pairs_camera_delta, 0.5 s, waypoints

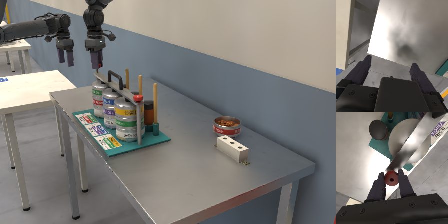R -317 -210 1467, -1 92 38, -25 37 -90, 31. L -530 -259 1699, 0 93 38, 66 29 -69, 94. Base. Camera 583, 0 -93 -38

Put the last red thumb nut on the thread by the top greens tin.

R: position x=+0 y=+3 z=+1 rotation rx=-0.4 ry=-0.2 rz=+0.3 grip=-31 | base forward=+0 left=+0 turn_left=+0.0
